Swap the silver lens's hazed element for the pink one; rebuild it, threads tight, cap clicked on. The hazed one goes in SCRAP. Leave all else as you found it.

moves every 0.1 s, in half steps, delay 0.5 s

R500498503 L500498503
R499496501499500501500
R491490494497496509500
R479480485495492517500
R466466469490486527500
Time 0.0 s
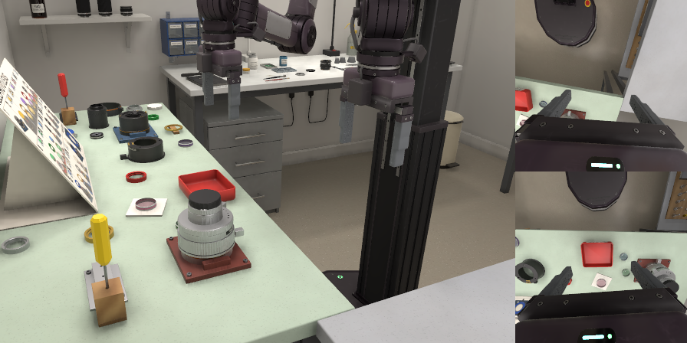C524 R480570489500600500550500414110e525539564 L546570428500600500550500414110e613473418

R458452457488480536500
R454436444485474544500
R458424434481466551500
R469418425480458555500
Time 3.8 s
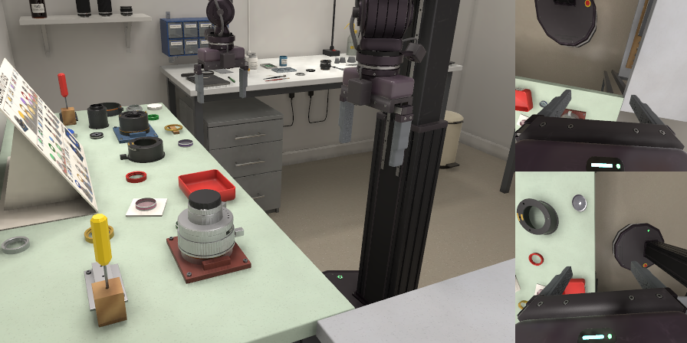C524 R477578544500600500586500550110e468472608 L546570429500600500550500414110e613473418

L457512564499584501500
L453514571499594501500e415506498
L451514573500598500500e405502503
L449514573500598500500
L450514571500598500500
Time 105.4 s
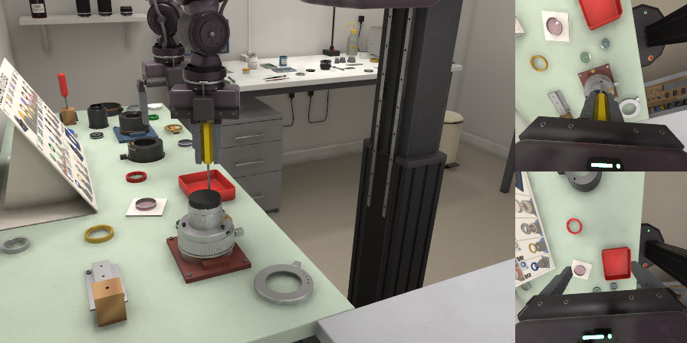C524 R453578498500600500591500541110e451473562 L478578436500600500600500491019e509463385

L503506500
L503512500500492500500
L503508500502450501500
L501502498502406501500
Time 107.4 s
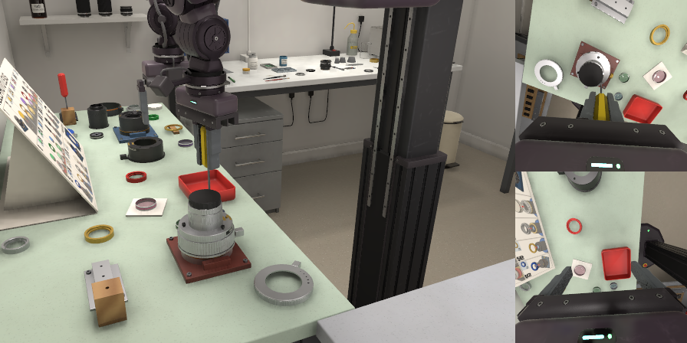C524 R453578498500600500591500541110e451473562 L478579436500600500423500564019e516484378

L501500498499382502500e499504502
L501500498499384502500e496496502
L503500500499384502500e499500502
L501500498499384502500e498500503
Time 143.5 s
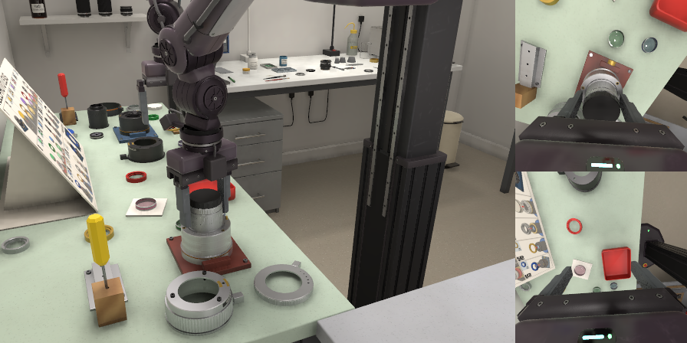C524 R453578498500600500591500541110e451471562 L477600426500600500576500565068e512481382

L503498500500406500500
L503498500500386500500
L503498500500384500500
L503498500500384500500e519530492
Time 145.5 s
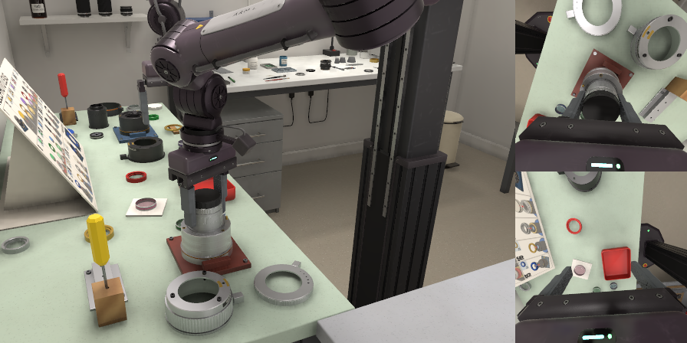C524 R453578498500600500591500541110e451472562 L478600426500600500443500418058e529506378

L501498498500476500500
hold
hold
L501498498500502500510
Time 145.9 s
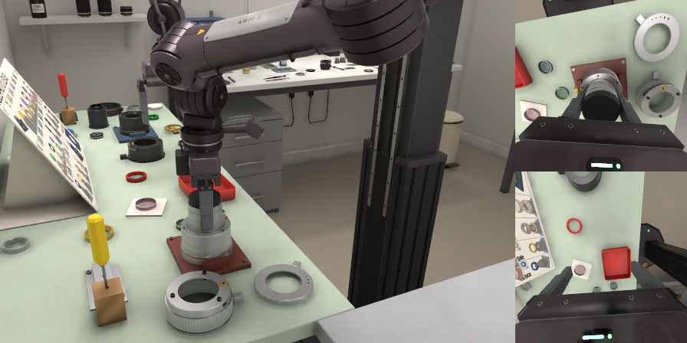C524 R453578498500600500591500541110e451472562 L478600426500600500527500404058e531510380

hold
hold
hold
L502500501500510500500
L503500502500550500500
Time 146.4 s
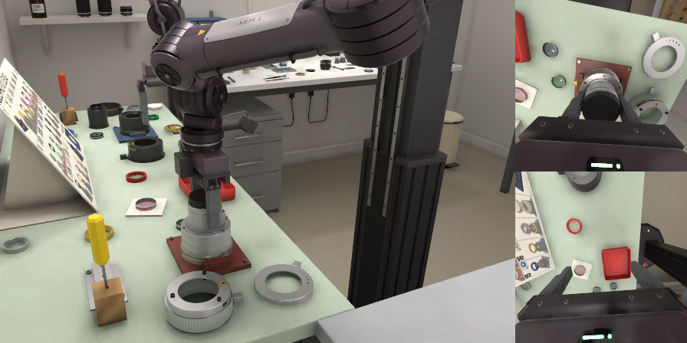C524 R453578498500600500591500541110e451472562 L478600426500600500547500412058e532511380

L504498501500594500500
L503498500500614500500e482474494
L503500500500616500500
L502498501500616500500
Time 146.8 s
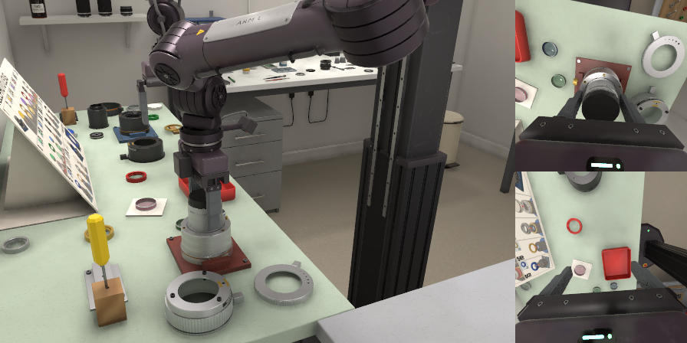C524 R453578498500600500591500541110e451472562 L477600426500600500545500411068e532510380

L502498501500618500500e480472497
L503498500500618500500
L503498500500616500500
L503498500500616500500
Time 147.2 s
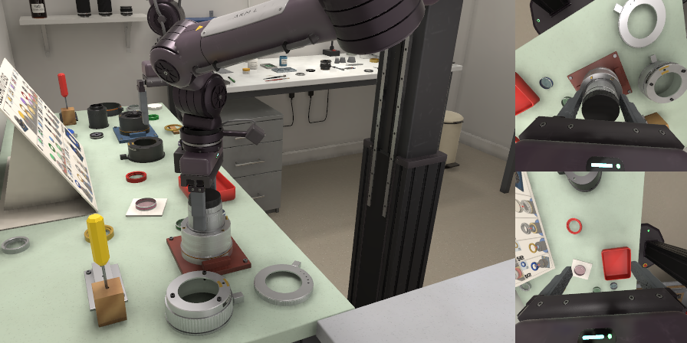C524 R453578498500600500591500541110e451472562 L477600426500600500477500403068e529507379

L503500500500616500500e479470501
L502500501500616500500
L502498501500616500500
L503498500500616500500e479468504
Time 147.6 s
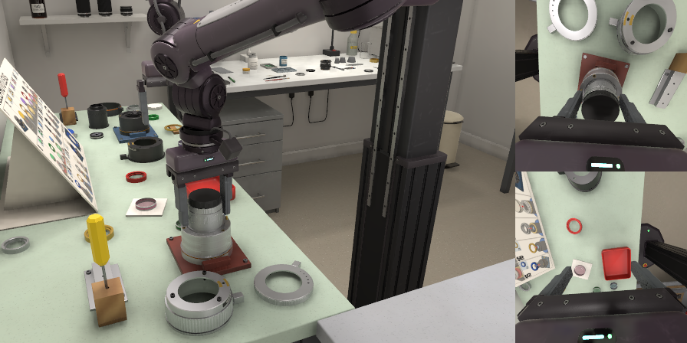C524 R453578498500600500591500541110e451472562 L477600426500600500409500458068e526501378

L503498500502618501500
L503498500502616501500
L503498500500616500500
L503498500500616500500e472462516
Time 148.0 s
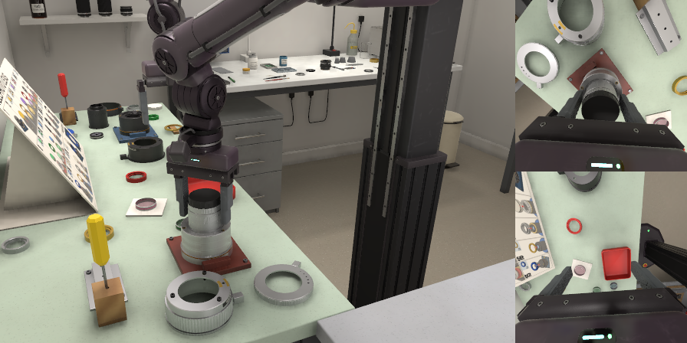C524 R453578498500600500591500541110e451472562 L477600426500600500410500544068e521495378

L502498501500616500500
L502498501500618500500e482476514
L503500500500616500500e493492505
L503500500502616501500e500500500
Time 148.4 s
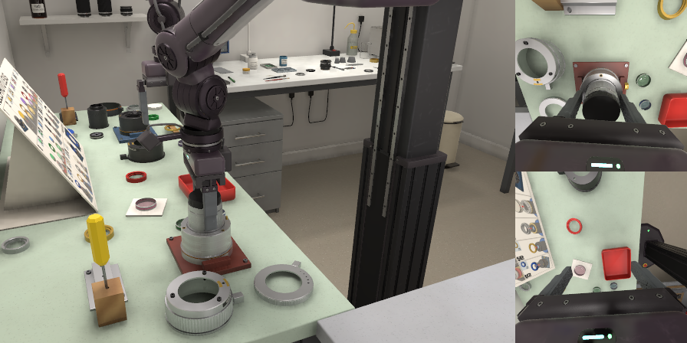C524 R453578498500600500591500541110e451472562 L477600426500600500479500598068e517488379

L504498498502608501472e500502500
L504498498500566500500e504508498
L503500500500522500500
hold
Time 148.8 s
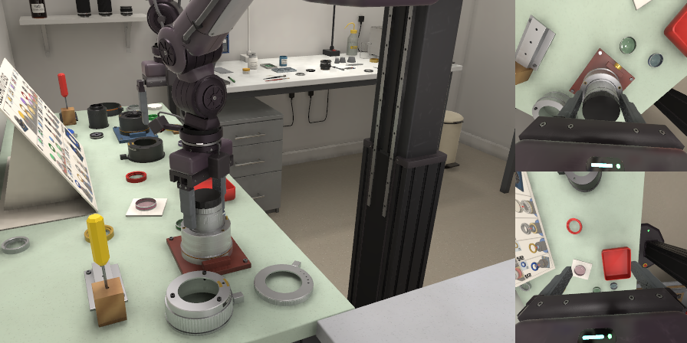C524 R453578498500600500591500541110e451472562 L477600426500600500564500577068e512481382

hold
hold
L502498501500492500500
L502498501500450500500
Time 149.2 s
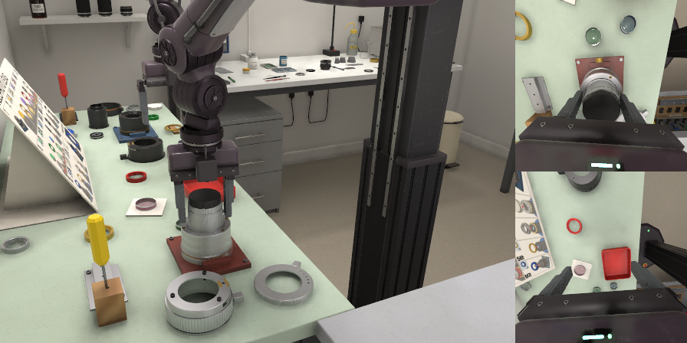C524 R453578498500600500591500541110e451472562 L478600426500600500597500525068e513481381

L502498501500406500500
L502496501500386500500
L500496500500384500500
L500496500500384500500
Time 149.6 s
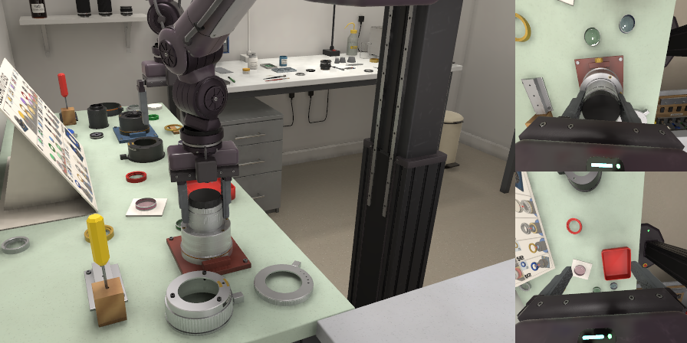C524 R453578498500600500591500541110e451472562 L478600426500600500597500525058e513482381

L500496500500382500500e515528497
L500496500500382500500
L500496500500384500500
L500496500500384500500
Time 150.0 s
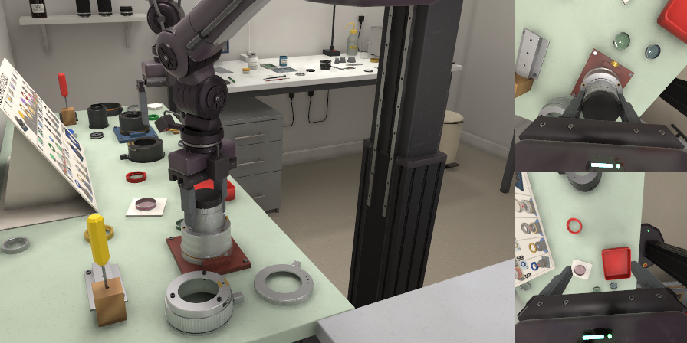C524 R453578498500600500591500541110e451472562 L478600426500600500557500582058e517487379

L501496498500382500500
L501496498500384500500e513522503
L501496498500384500500
L501496498500382500500
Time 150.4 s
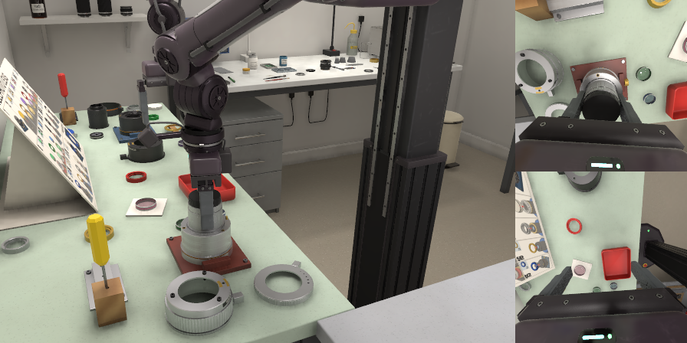C524 R453578498500600500591500541110e451472562 L478600426500600500471500596058e521494378

L501496498500384500500
L501496498500384500500
L501494498500384500500e509520505
L501494498502384501500
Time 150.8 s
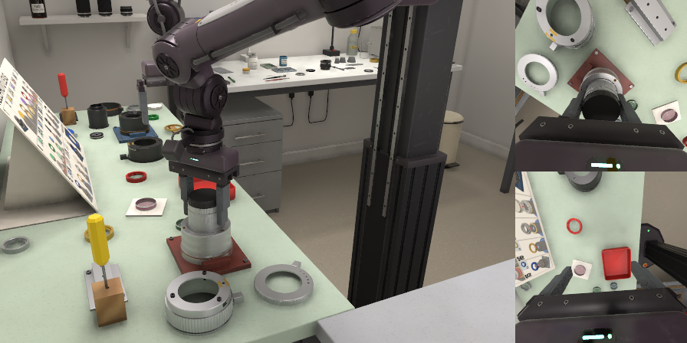C524 R453578498500600500591500541110e451472562 L478600426500600500407500538058e525500378

L501494498502384501500e505508504
L501492498500382500500e500500503
L501490498502382501500e496494499
L503490500502384501500e498498499
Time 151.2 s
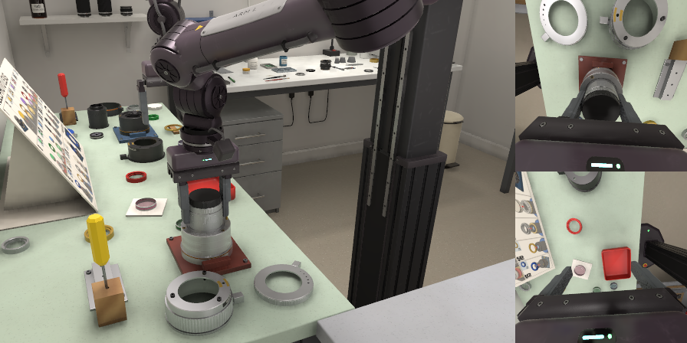C524 R453578498500600500591500541110e451472562 L477600426500600500413500451058e529507379

L504494501500394500500e503510505
L503496502500434500500
L502498501500476500500
hold
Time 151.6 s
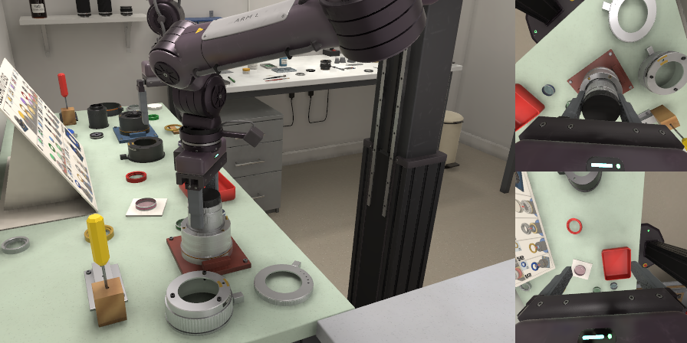C524 R453578498500600500591500541110e451471562 L477599426500600500485500401058e531509380

hold
L504488501
L503474500e489480491
L502458501e480462487
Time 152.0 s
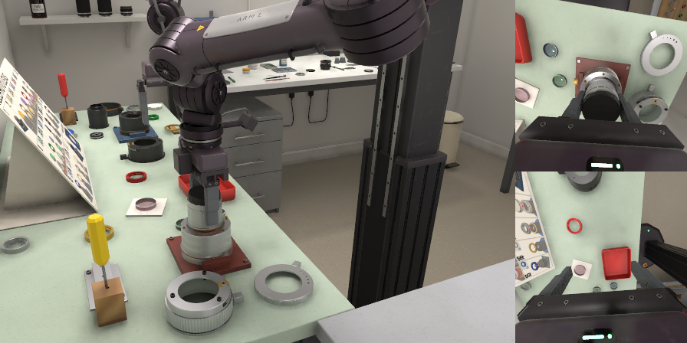C524 R453578498500600500591500541110e451472562 L477598426500600500546500411058e532510380

R502498497500500500460 L503448500e478452483
R509500479500500500460 L506450492e485450480
R518502458500500500460 L513460480e497454478
R526502431 L524476463e513456470
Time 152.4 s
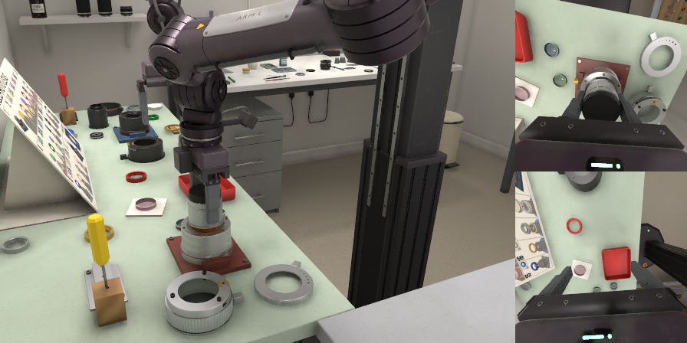C524 R453578498500600500591500541110e451472562 L478597426500600500546500411058e532510379

R533502409500500500460 L534488443e535462462
R539502396 L547492420e563470455
R543504387 L557494405e583472453
R545504385 L556494406
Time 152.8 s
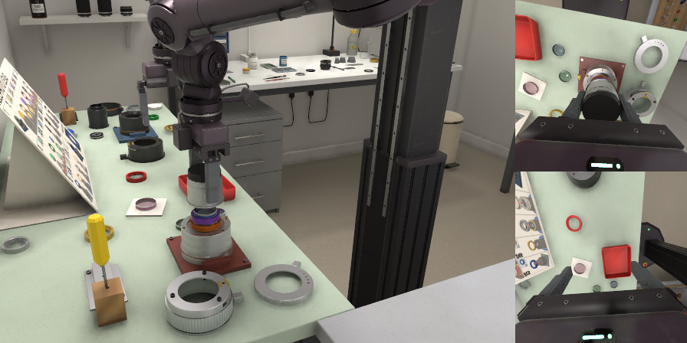C524 R454579495500600500591500541110e450472560 L478586425500600500546500411058e529500375

R543504387499500502500 L551492416
R541504390 L543492432
R539506396 L534494448
R533504406 L524494463
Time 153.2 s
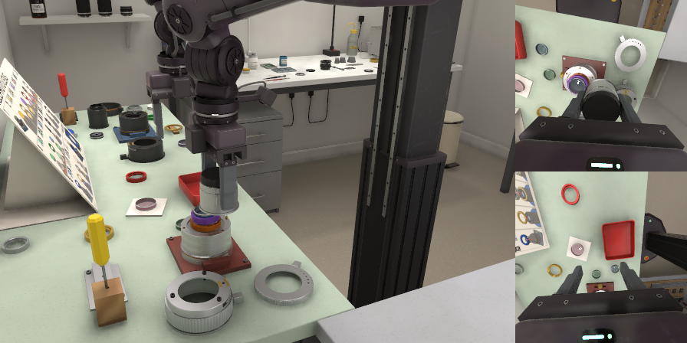C524 R461580474501600500591499541070e446475541 L486584411500600500546500411058e537492367

R527502420e537508420 L516496477
R525502433e535502436 L507498491
R521502448 L503498500
R514500466
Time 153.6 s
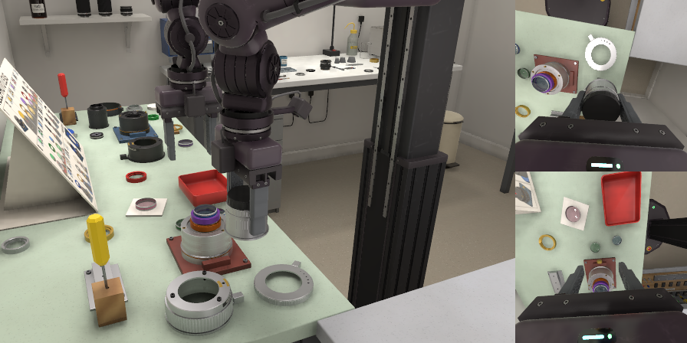C524 R470581448500600500591500541064e449480515 L497583393500600500546500411058e555487360

R510498477
R505498491
R503498500
hold
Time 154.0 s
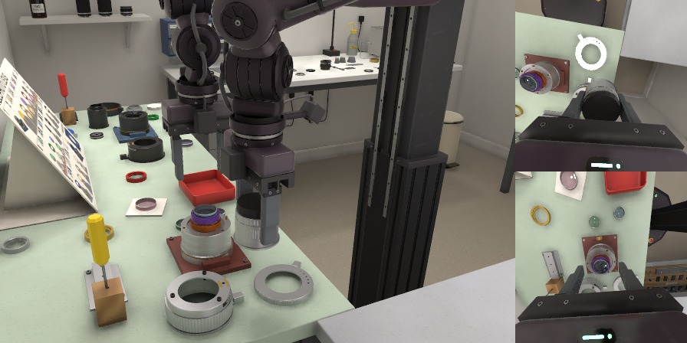C524 R476582431500600500591500541064e458483497 L500583387500600500546500411058e561485359

hold
hold
hold
hold
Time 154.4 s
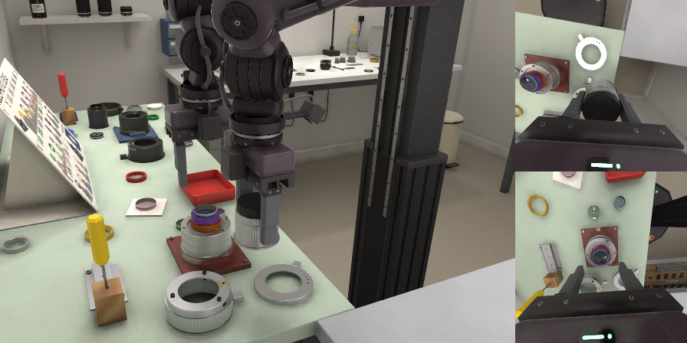C524 R478582426500600500591500541064e461483492 L500583388500600500546500411058e561485359

L499496504
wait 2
L503498502
R500502503500500500497
R500516503
R500530503 L500498503
R499544504
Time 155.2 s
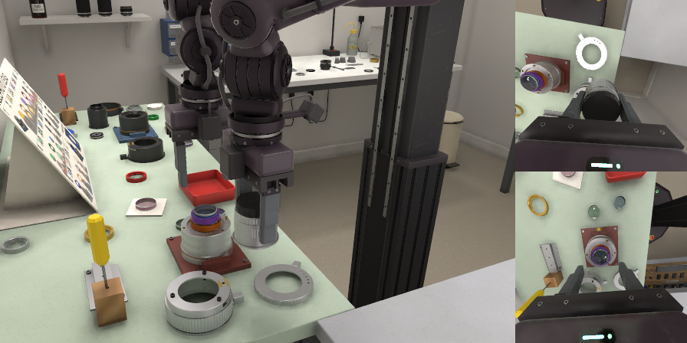C524 R478582426500600500591500541064e461483492 L499582388500600500546500411058e561485359

R500552503
R502546504
R502538504
R502528504
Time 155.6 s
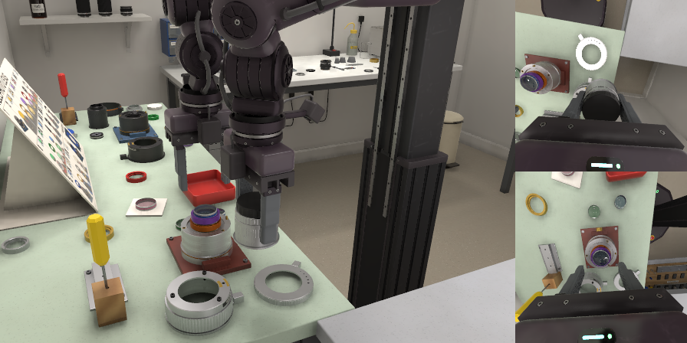C524 R478585426500600500591500541061e462484491 L499583388500600500546500411058e561485359

R500518503
R500508503
hold
hold
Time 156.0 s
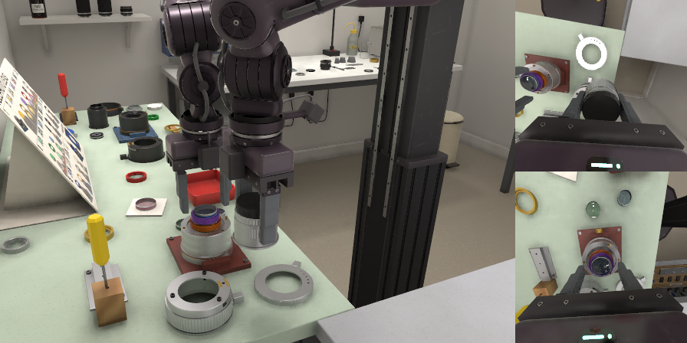C524 R478596426500600500591500541061e465490490 L499583388500600500546500411058e561485359

R503498502500500500479
hold
R500498503
hold
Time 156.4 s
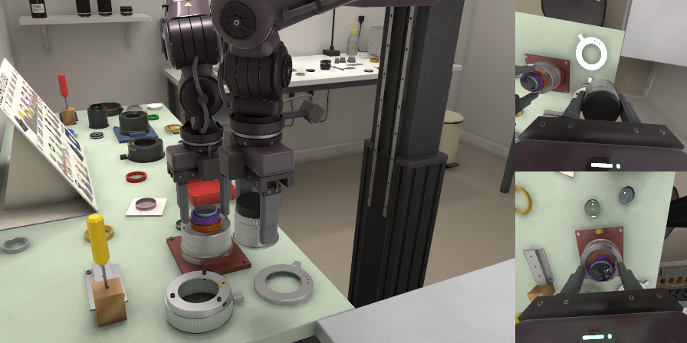C524 R478599426500600500591500541061e466493489 L499583388500600500546500411058e561485359

hold
hold
R502498504
hold
hold
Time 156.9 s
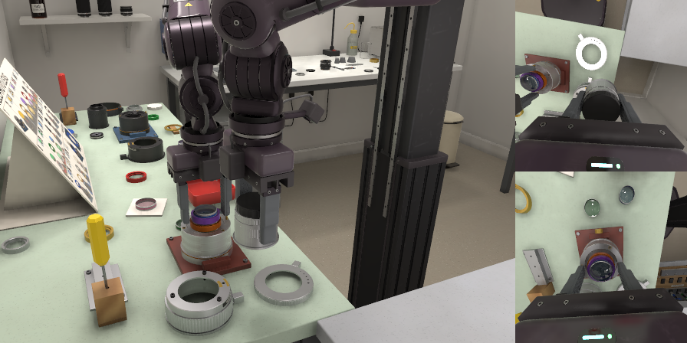C524 R478599426500600500591500541059e466493489 L499583388500600500546500411058e561485359

R500488503
R502476504
R505466507
R511462511e489476501
R524472521
R538488532
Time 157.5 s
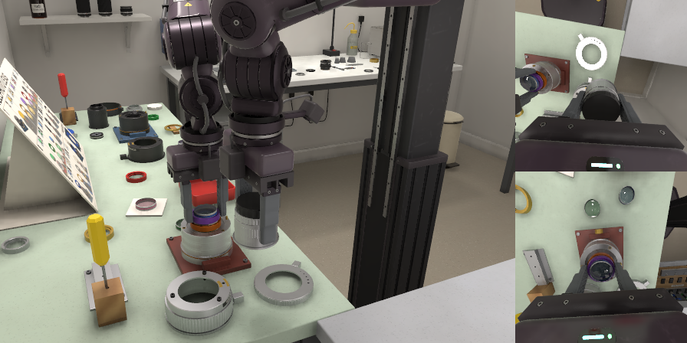C524 R478599426500600500591500541049e466493489 L499583388500600500546500411058e561485359

R555496546
R566498555
R568504556
R560514550
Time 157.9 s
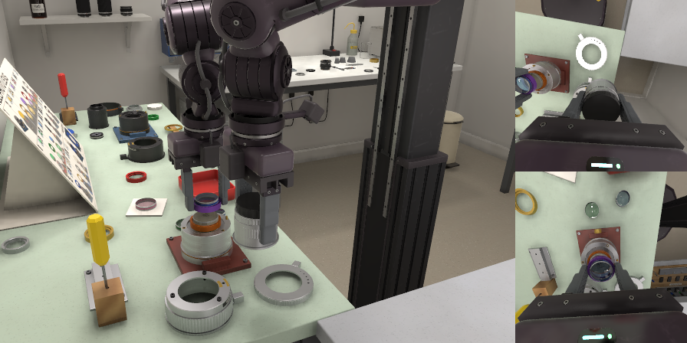C524 R479593427500600500591500541049e464489491 L499583388500600500546500411058e561485359

R543534536e506524505
R529556525e514530498
R513574513e519536495
R503578505e523540493
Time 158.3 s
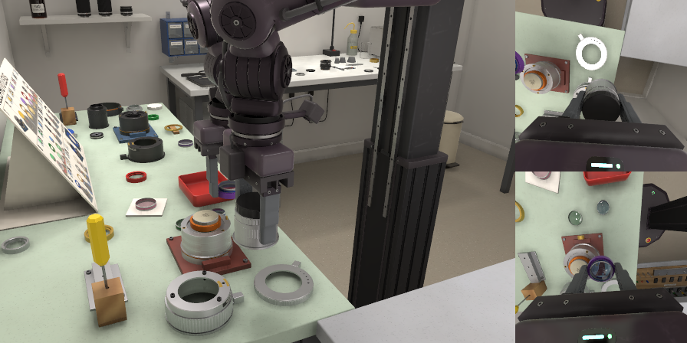C524 R490591436500600500591500541049e460490495 L499583388500600500546500411058e561485359

R500570503e522536494
R500556503e521528496
R500540503e517520495
R502524501
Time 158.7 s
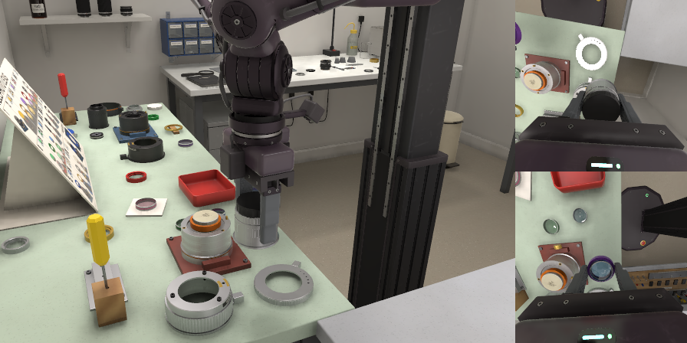C524 R500599444500600500591500541049e462496497 L499582388500600500546500411058e561485359

R500512503
hold
hold
hold
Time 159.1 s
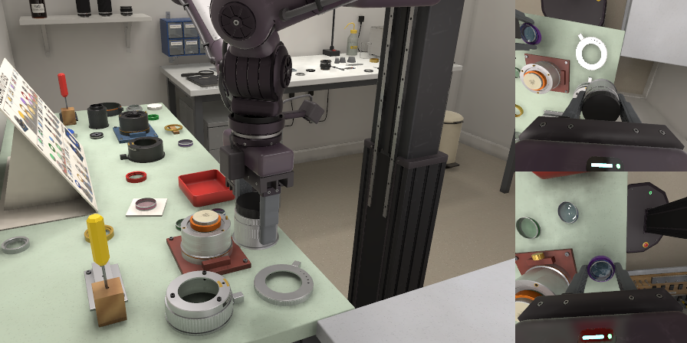C524 R500615445500600501591500541049e467504496 L499583388500600500546500411058e561485359

R502498501500500500511
hold
hold
hold
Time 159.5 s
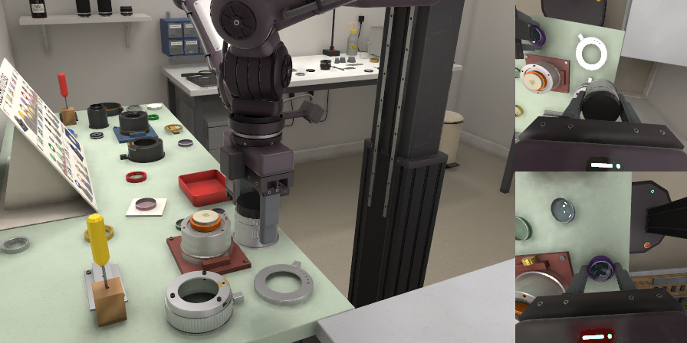C524 R500619444500600500591500541049e468505495 L499583388500600500546500411058e561485359

hold
hold
R500488503
R500468503
R502444504
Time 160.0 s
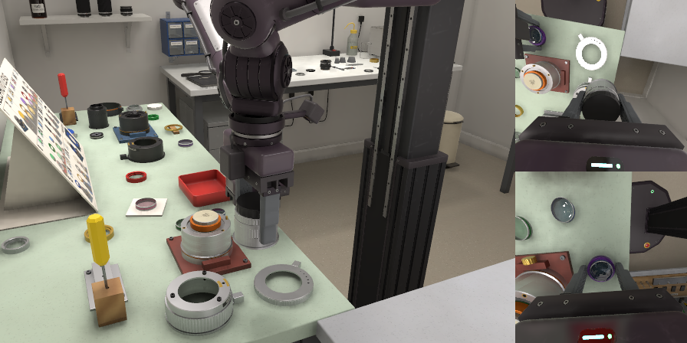C524 R500619444500600501591500541060e468505495 L499583388500600500546500411058e561485359

R502424504
R500416503e475456503
R499418502e478456503
R492428494e483458499
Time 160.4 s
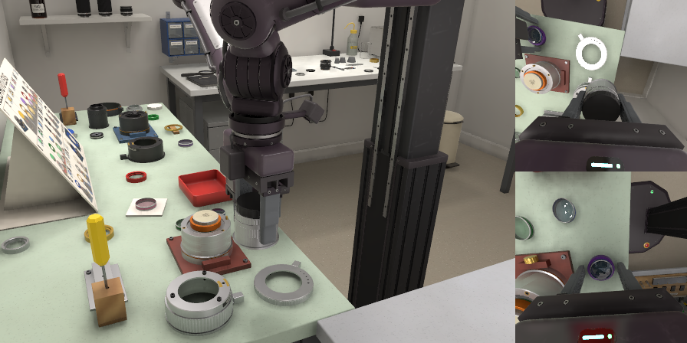C524 R500617444500600501591500541060e468505495 L499583388500600500546500411058e561485359

R476442481e488462496
R461460469e495474493
R447480461e501482488
R442494454
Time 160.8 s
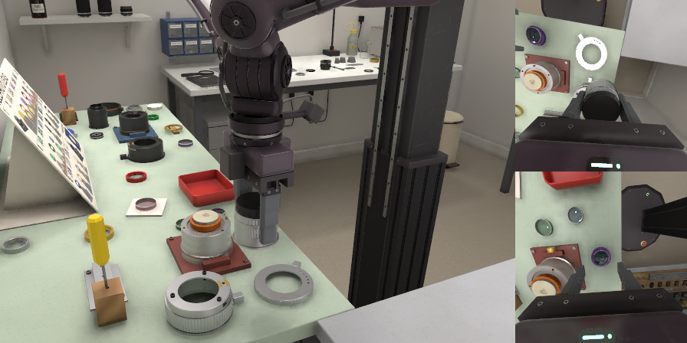C524 R500600444500600500591500541060e462497497 L499583388500600500546500411058e561485359

R442498454
R450498460
R459500468
R472504478
